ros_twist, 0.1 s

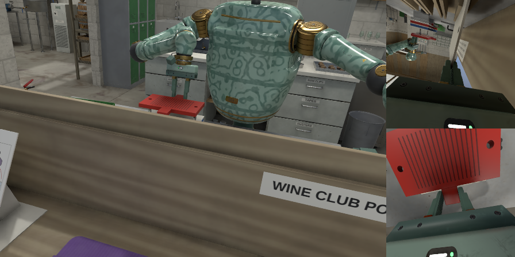R 365 -112 166, 16 6 -98, 35 -94 0, 36. L 474 455 159, 35 -93 -9, 94 35 0, 3. Base. Camera 1197 553 527, -74 -52 -42, -60 80 7

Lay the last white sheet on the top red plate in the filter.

right_twist: {linear: {x: -0.003, y: 0.000, z: -0.050}, angular: {x: 0.00, y: 0.00, z: 0.00}}
right_gripper: {position: 0.000}
left_twist: {linear: {x: 0.000, y: 0.000, z: 0.000}, angular: {x: 0.00, y: 0.00, z: 0.00}}
left_gripper: {position: 0.000}
cmd_vel: {linear: {x: 0.000, y: 0.000}, angular: {z: 0.00}}
